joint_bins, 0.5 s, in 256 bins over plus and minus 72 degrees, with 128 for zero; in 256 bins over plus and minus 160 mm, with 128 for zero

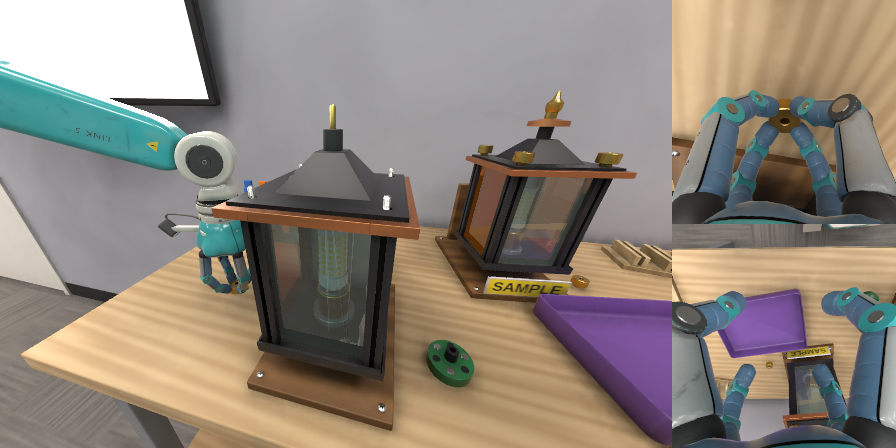R joints 71 97 -40 138 119 -97 23, 274 -327 1096, 1 -1 -100, 76 65 0, 78, tips 0 -46 123, 45 0 123, 0 46 123, -46 0 123. L joints 72 55 -88 100 -99 69 117, 450 247 813, 0 1 -100, 57 82 1, 18, tips 0 16 122, 15 0 122, 0 -16 122, -17 0 123. Torso joints 443. Base. Head 10 24. Camera 167 16 1070, 90 16 -41, 18 -98 0

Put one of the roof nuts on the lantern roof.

128 128 128 128 128 128 128 158 128 128 128 128 128 128 128 128 128 128 128 128 130 129 130 130 130 130 128 5 128 122 121 121 128 116 128 135 116 135 128 117 128 128 128 128 128 128
